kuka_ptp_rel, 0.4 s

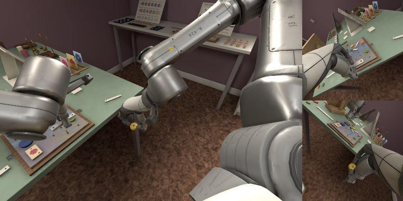R joints 117 81 -119 142 -122 41 -109, 420 -195 103, 0 0 -100, 88 48 0, 12, tips 17 32 122, 18 71 123, 7 48 73, -11 45 65. L joints 118 38 -102 132 76 -82 140, 526 0 162, 0 0 -100, -93 -38 0, 1, tips 18 -39 122, 19 -64 123, 7 -48 69, -11 -45 62. Torso joints 614. Base. Head -36 42. Camera 123 -53 520, 60 -44 -67, -59 -81 0

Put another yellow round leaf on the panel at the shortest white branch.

R: PTP_REL {A1 0.00, A2 -0.06, A3 0.02, A4 -0.02, A5 0.01, A6 0.01, A7 0.03}
R: GRIP(0.0)
L: GRIP(0.0)
SET_base({forward 9.0, left -49.5, turn_left 1.21})
